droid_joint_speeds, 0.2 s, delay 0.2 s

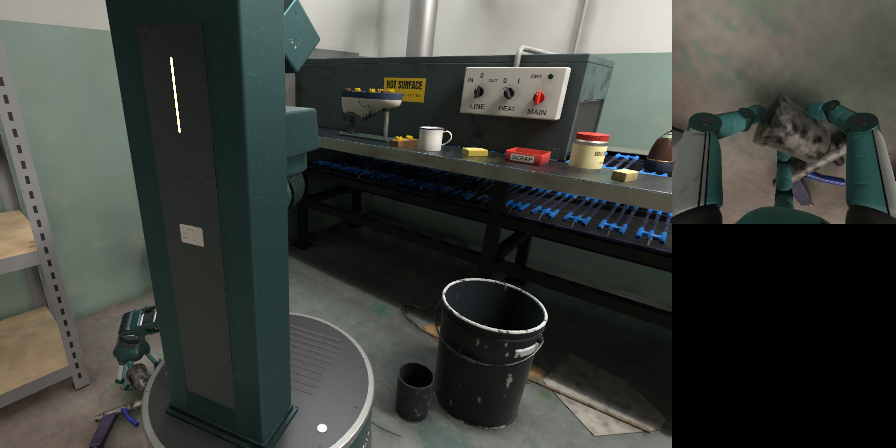R joints -103 29 37 -37 -37 -122, 12 477 35, 1 0 -100, -35 -94 0, 55, tips 0 -34 151, 34 20 152, -29 17 151. Torso joints 51. Base. Camera -604 -432 910, 86 36 -35, 40 -92 3

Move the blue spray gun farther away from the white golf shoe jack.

[0.00, 0.00, 0.00, 0.00, 0.00, 0.00, 0.61, 0.000, -0.018, 0.003, 0.035, 0.015, 0.006, -0.025, 0.010, 0.005, 0.000, 0.000, 0.000, 0.00]
